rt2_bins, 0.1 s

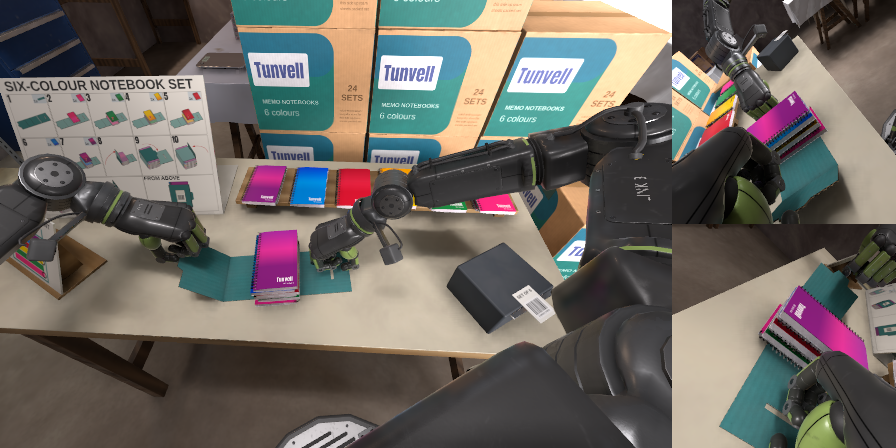R 394 -170 797, 0 0 -100, 36 93 0, 4, tips 16 19 106, 20 33 76, 6 44 74, -10 40 66, -22 39 60. L 484 65 873, -6 -14 -99, 36 92 -15, 5, tips 16 -19 107, 19 -33 76, 6 -43 74, -10 -40 66, -21 -39 60. Base. Camera 92 -35 1321, 59 -29 -75, -44 -90 0

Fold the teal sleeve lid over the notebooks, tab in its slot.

0 128 128 128 128 128 128 242 128 128 128 128 128 128 128 128 128 128 128 128 128 128 128 124 119 134 117 133 128 243 128 128 128 128 128 128 128 128 128 128 128 128 128 128 128 128 128 128
